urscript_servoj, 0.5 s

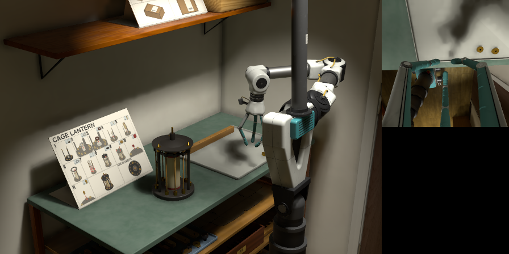R joints 132 79 -123 133 -86 86 -3, 347 -282 130, 7 0 -100, -58 -82 -4, 35, tips 0 -23 199, 20 12 199, -21 12 200. Torso joints 299. Base. Camera -777 1592 1108, 57 -73 -38, -79 -61 0
servoj([2.3042, 1.3860, -2.1512, 2.3215, -1.5010, 1.5061, -0.0504])
rq_move(205)
set_thumb([0.000, -0.023, 0.199])
set_index([0.020, 0.012, 0.199])
set_middle([-0.021, 0.012, 0.200])
set_torso([0.299])
set_base([0.000, 0.000, 0.0000])

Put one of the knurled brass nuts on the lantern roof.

servoj([2.2254, 1.9001, -2.1098, 2.3101, -1.7392, 1.6271, -0.4564])
set_index([0.021, 0.012, 0.199])
set_base([0.000, 0.000, 0.0002])
